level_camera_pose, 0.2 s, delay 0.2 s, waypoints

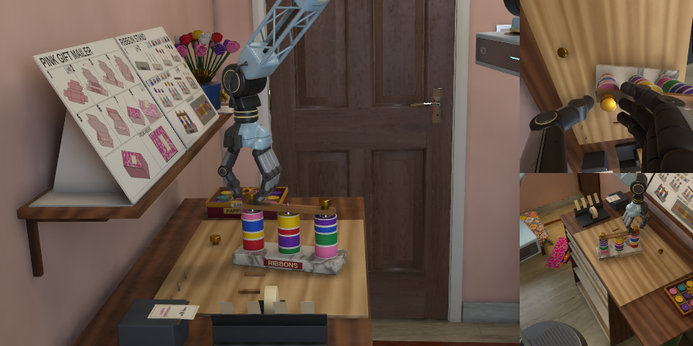R -47 488 1720, 0 100 0, 94 0 -35, 43, tips 0 -34 176, 30 32 178, 0 32 178, -30 32 178. Camera 680, -1 25 97, 100 4 0
R488622680500600500594500465043t500500500i500500500m500500500r500500500

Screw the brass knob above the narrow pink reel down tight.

R488622679500600500594500535043m500501500
